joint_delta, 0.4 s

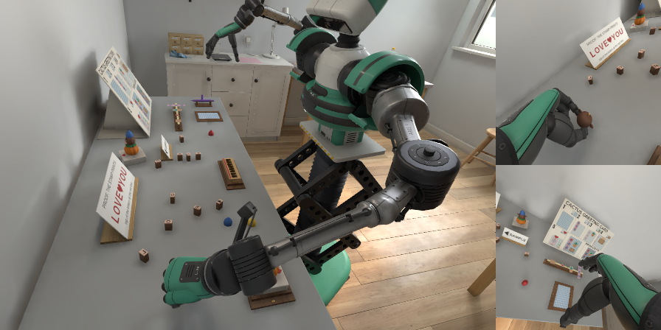R joints 79 118 -45 138 -88 73 -138, 343 -383 306, 1 0 -100, 97 -26 1, 96, tips 15 -12 123, 21 106 124, 4 106 125, -13 107 122, -28 104 102. L joints 72 69 -77 63 125 -53 -40, 554 444 50, -9 -26 -96, -93 38 -2, 13, tips 15 -27 124, 15 -66 125, 6 -44 64, -10 -42 58, -21 -41 52. Torso joints 244. Base. Camera 583 775 550, -28 -80 -54, -96 26 10

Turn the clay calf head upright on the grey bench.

L458515513502565558611487t501493498i501507498m500500500r500501500l500500500 B500500500
